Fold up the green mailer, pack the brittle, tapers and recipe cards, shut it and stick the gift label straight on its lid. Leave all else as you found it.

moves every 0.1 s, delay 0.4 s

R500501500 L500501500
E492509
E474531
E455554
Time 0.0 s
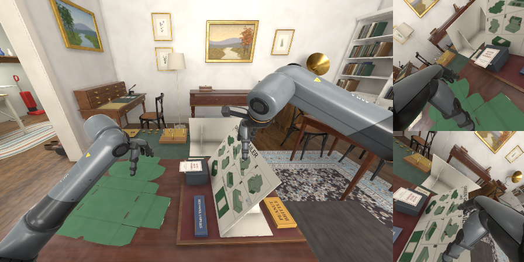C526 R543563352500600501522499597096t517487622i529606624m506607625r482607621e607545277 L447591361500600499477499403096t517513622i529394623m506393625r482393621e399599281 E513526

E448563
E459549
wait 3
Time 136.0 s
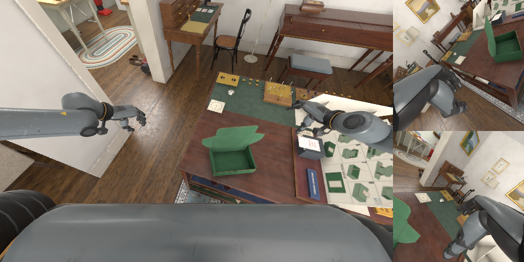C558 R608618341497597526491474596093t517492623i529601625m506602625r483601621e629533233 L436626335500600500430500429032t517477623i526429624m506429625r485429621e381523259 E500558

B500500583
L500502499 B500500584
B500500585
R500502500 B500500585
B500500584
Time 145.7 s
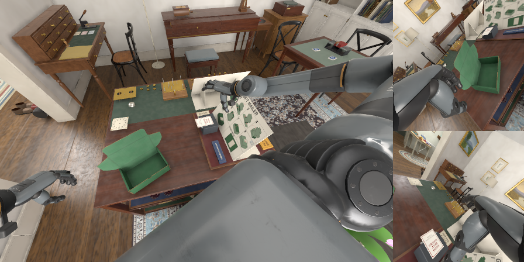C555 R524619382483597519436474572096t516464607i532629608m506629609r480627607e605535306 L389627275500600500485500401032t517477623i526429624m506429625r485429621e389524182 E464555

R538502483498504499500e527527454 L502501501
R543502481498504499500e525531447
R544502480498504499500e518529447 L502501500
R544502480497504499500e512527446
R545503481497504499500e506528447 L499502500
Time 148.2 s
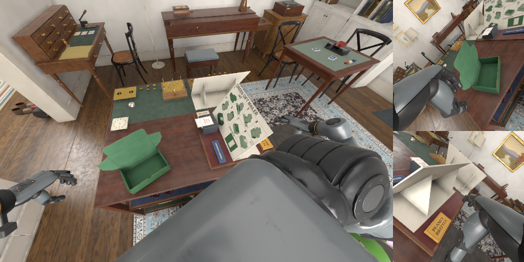C555 R625661359496600504465495593096t516463606i532630607m506631608r480631604e603595259 L389627276500600500485500401032t517477623i526429624m506429625r485429621e389524182 E464555

R486534529499504498500
R490524522499503498500
R495510510
R500502501 L501502500
R501500498501500500500
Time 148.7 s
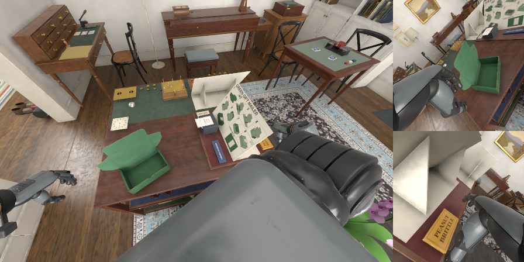C555 R618683372499600500472499596096t516463606i532630607m506631608r480631604e596603277 L389627276500600500485500401032t517477623i526429624m506429625r485429621e389524182 E464555

hold
hold
R500502502
R499505502t500503502i499496503m500497503r500497503
R497515500500499500500t500501501i500498501m500499500r501495505
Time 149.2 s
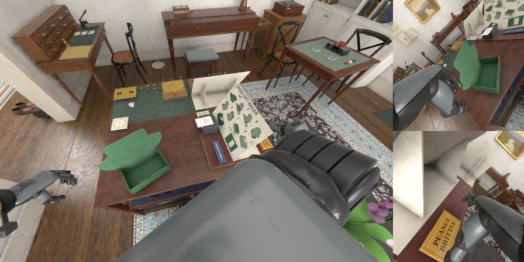C555 R617685375500600500473500596096t516463606i532630607m506631608r480631604e595603280 L389627276500600500485500401032t517477623i526429624m506429625r485429621e389524182 E464555

R496525497500498500500t500504503i500497502m500499500
R498529498t500501500i500501500m500500501
R500528501t500503502i500499501m500499501
R500523501i500498502m500498502
R501516501i500498501m500499500
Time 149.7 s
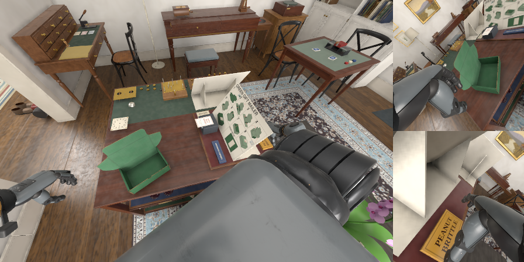C555 R616690374500600500472500596096t517465608i532627608m506629609r480627607e593604281 L389627276500600500485500401032t517477623i526429624m506429625r485429621e389524182 E464555

R501508500t500504503i500497502m500499501
Rt500501500i500499500
Rt500503502i500498502m500499501
Rt500500502i500498502m500497503r500497503
Rt500506506i499493506m500492507r501491507
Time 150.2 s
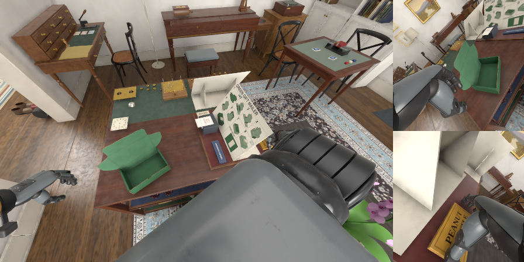C555 R616701374500600500472500596096t517469610i531625610m506628610r480625609e586607291 L389627276500600500485500401032t517477623i526429624m506429625r485429621e389524182 E464555

Rt500511507i499489508m500488509r501488509
Ri499488508m500487508r501488508
Rt500502501i500499500m500501499r500497502
Rt500499499i500502498m500504497
Rt500499499
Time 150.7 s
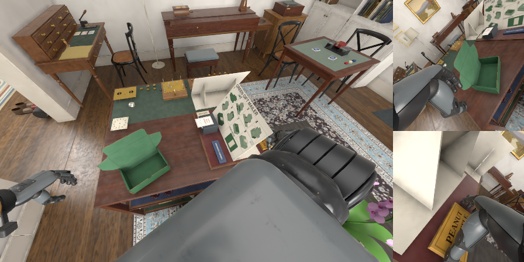C555 R616701374500600500472500596096t517474615i530618616m506620617r481618615e586607291 L389627276500600500485500401032t517477623i526429624m506429625r485429621e389524182 E464555

Rt500501500i500497501m500497501r500498501
Rt500505503i500495503r500498501
Rm500496502
Rr500498501
hold
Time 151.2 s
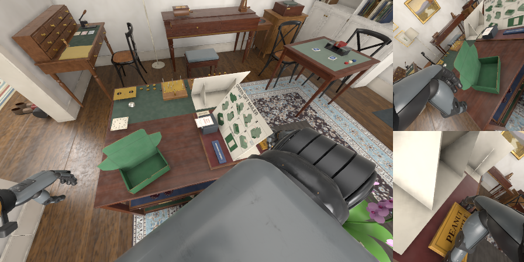C555 R616701374500600500472500596096t517476616i530616617m506620617r481615617e586607291 L389627276500600500485500401032t517477623i526429624m506429625r485429621e389524182 E464555

hold
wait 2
R501499501
R501495501
R501485501
R500476500t500503501r500498501
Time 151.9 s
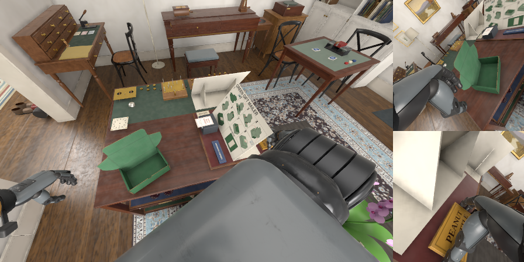C555 R616701374500600500472500596096t517477617i530613619m506615619r481612618e586607291 L389627276500600500485500401032t517477623i526429624m506429625r485429621e389524182 E464555

R500482499
Rt500504501i500496502m500495503
Rt500503501i500499501m500498502
Ri500498502m500497503
Ri500502499m500502500
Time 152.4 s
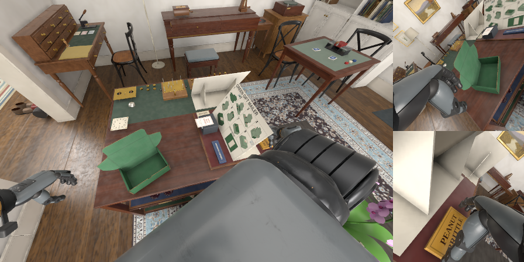C555 R616692374500600500472500596096t517481619i530611620m506615619r482610619e592605283 L389627276500600500485500401032t517477623i526429624m506429625r485429621e389524182 E464555

Rt500504501i500499500m500499500
Rt500499499i500499500
Rt500498499i500498501
Rt500498500m500499501
Rt500502502i500498502m500498502r500499501
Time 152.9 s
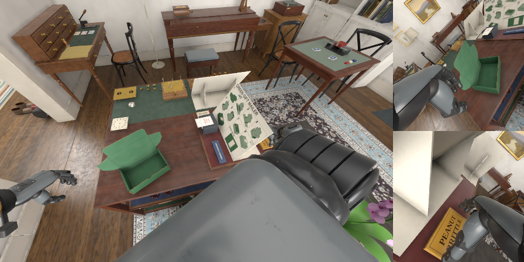C555 R616692374500600500472500596096t517485620i530610621m506613621r482610619e592605283 L389627276500600500485500401032t517477623i526429624m506429625r485429621e389524182 E464555

Ri500497502m500496503r500498501
Rt500504502i500496502r500497501
Rt500502501i500498501r500498501
hold
Rm500499500
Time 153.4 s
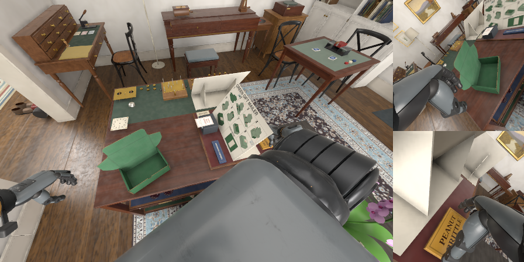C555 R616692374500600500472500596096t517485621i529608623m506610623r482609620e592605283 L389627276500600500485500401032t517477623i526429624m506429625r485429621e389524182 E464555

hold
R504498499501496500500t500504501i500495501m500494500r500495500
R511493496502488499500
R516488494502483499500t500505501m500495500r500495500
R516486495502482499500
R515485495503482498500
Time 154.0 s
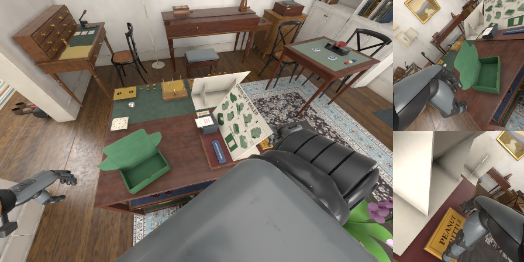C555 R616692374500600500471500596096t517487622i529605624m506607624r482607621e592605283 L389627276500600500485500401032t517477623i526429624m506429625r485429621e389524182 E464555

R512484495503481498500r500499500
R510482496502481499500
R507481497502482499500
R505480497502482499500
R503480497502482499500
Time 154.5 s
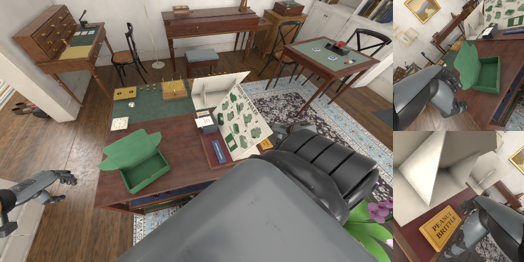C555 R623684371502600506442496581091t517493623i528600625m506601624r483601621e595600288 L389627276500600500485500401032t517477623i526429624m506429625r485429621e389524182 E464555

R502479498502482499500
R501479499502482499500
R500479499502482499500
R499480499502482498500
R498479500502482499500
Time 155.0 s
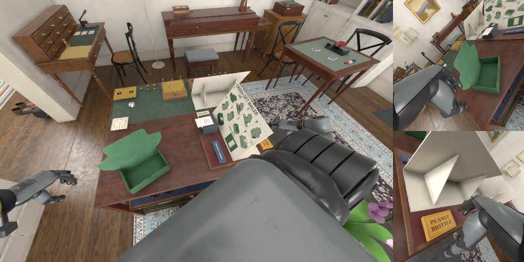C555 R626674370502599511419495559091t517493623i529600625m506601624r483601621e599595292 L389627276500600500485500401032t517477623i526429624m506429625r485429621e389524182 E464555

R498479501502481499500
R497480501502481499500
R496479501502482499500
R496479501503482499500
R496480501503482499500
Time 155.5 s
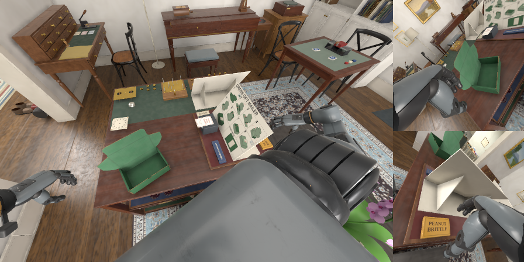C555 R626660369500599516403496524091t517493623i529600625m506601624r483601621e602587296 L389627276500600500485500401032t517477623i526429624m506429625r485429621e389524182 E464555

R495480501502482499500
R495479501502482499500
R497485501501486499500
R499494501
R500499501500498500500
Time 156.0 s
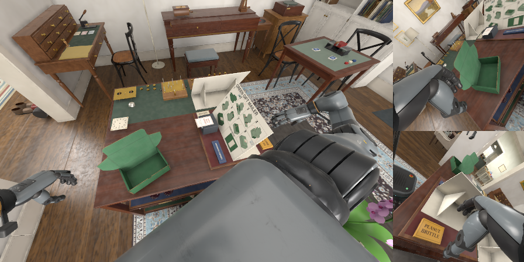C555 R624650370496598520400498492091t517493623i529600625m506601624r483601621e604582297 L389627276500600500485500401032t517477623i526429624m506429625r485429621e389524182 E464555

hold
hold
R500503500e499503498 L501503500
R500508500e500508498 L501508500e501505499
R500513500e501513498 L500514501e501511499
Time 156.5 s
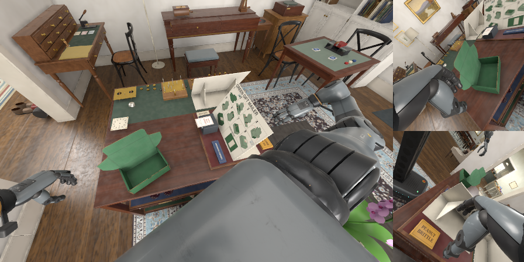C555 R622643370494597521404500472091t517493623i529600625m506601624r483601621e605579300 L389627276500600500485500401032t517477623i526429624m506429625r485429621e389524182 E464555

R500518501e501517498 L500519501e501518498
R500524501e500521499 L501525501e500522499
R501529500e499523501 L501529501e499524501
R501529500e499522501 L501529501e499524501
R500525501e501521499 L501526500e500522499
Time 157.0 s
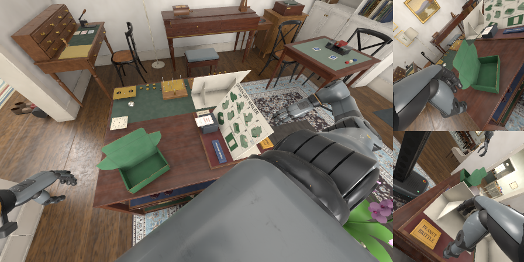C555 R622643370493597521404500472091t517493623i529600625m506601624r483601621e605580300 L389627276500600500485500401032t517477623i526429624m506429625r485429621e389525182 E464555

R500523500e501521498 L500525500e501522498
R501522500e501521498 L500523500e501522498
R501523500e501521499 L501524500e501521498
R500524500e501521499 L501525500e500522499
R500523500e501520498 L501524500e501521498
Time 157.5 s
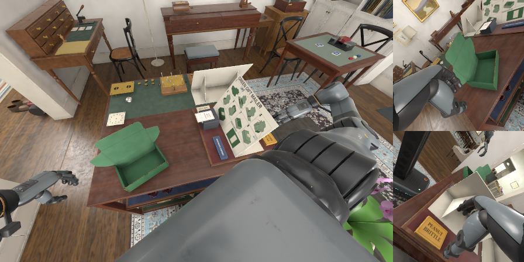C555 R622644370494597521404500472091t517493623i529600625m506601624r483601621e604581300 L389629276500600500485500401032t517477623i526429624m506429625r485429621e389526183 E464555

R500521501e502520498 L500522501e501520498
R500522500e501521499 L500523501e501520499
R500522500e501520498 L501523500e501520499
R501520500e502519498 L501520500e502519497
R501515500e503517496 L501516501e503517495
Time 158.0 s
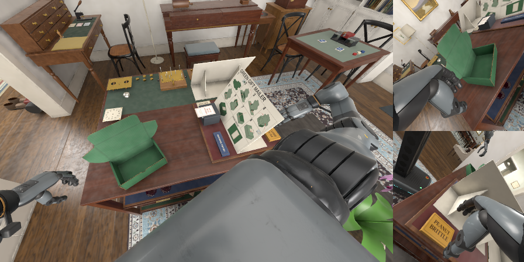C555 R622644370494597521404500472091t517493623i529600625m506601624r483601621e604581300 L389629276500600500485500401032t517477623i526429624m506429625r485429621e389526183 E464555

R500509500e502510497 L501510500e502510496
R500504501
hold
hold
hold
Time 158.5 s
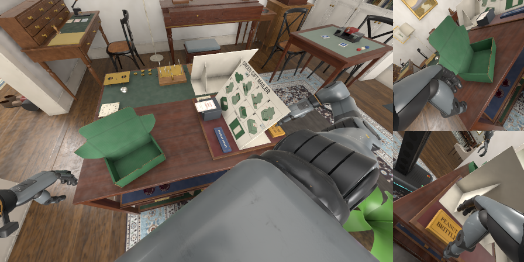C555 R622642370494597521404500472091t517493623i529600625m506601624r483601621e605579299 L389627276500600500485500401032t517477623i526429624m506429625r485429621e389525182 E464555

hold
R492517500500501500500t500498500i500502500m500502500r500502500
R485532500
R489534500
R496528500
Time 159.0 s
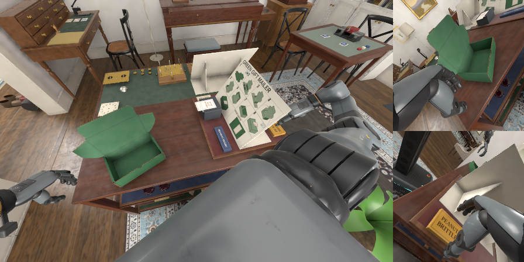C555 R622643370494597521404500472091t517493623i529600625m506601624r483601621e604579300 L389627276500600500485500401032t517477623i526429624m506429625r485429621e389524182 E464555

R500522500
R501516500
R501509500
hold
hold
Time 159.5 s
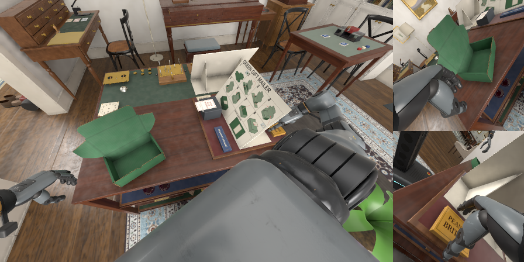C555 R618658370494598521404500473095t517491623i529603625m506603624r482603621e600585303 L389627276500600500485500401032t517477623i526429624m506429625r485429621e389524182 E464555

Rt500503500i500497500m500496500r500497500
Rt500509500i499492500m500491500r501492500
Rt500513500i499488500m500487500r501488500
Rt499512500i499489500m500487500r501488500
Rt499504500i500501500m500498500r501494500
Rt500504501i500501500
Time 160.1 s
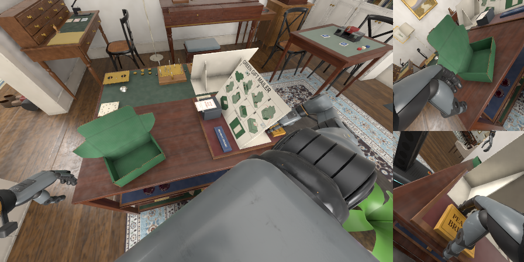C555 R618660370494597521404500473087t517495624i528598625m506599624r483599621e599585304 L389627276500600500485500401032t517477623i526429624m506429625r485429621e389525182 E464555

Rt501512501i500497501m500500501
Rt501518500i499491501m500496500
Rr500497500
Rt500517499i499490500m500493499
hold
Rr500497500
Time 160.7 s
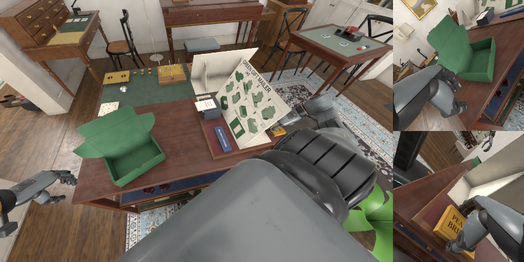C555 R618660370494597521404500473071t517504624i528592625m506593625r484590621e599585304 L389627276500600500485500401032t517477623i526429624m506429625r485429621e389525182 E464555

Rr500497500
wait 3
R500500501
R500495501
R501489500
R503479497
R505472494
R504480495
hold
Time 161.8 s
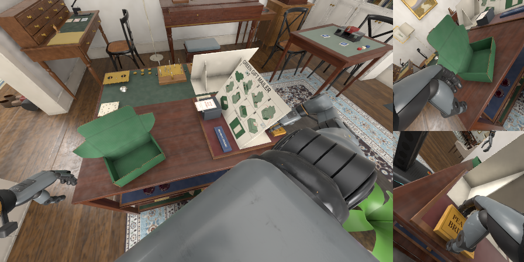C555 R618658370494597521404500473070t516505624i528591625m506592624r484587621e600585302 L389627276500600500485500401032t517477623i526429624m506429625r485429621e389524182 E464555

hold
hold
R500499500t502517500 L501501501
R500494499e501495497 L501496500e501494499
R500488499e501488498 L500489500e501487499
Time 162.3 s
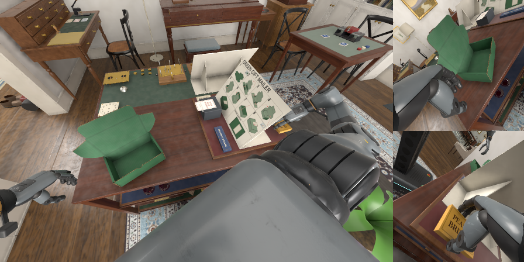C555 R619649368494597521404500473070t516505624i528591625m506592624r484586621e604582297 L389627276500600500485500401032t517477623i526429624m506429625r485429621e389525182 E464555

R500483500501500500500e501482499 L500484500e501481498
R500478501e502478498 L500479500e502478497
R500475500e503476497 L500476500e503477496
R500476500e503476498 L501477500e502477496
R500479500e501477499 L501480500e501478498
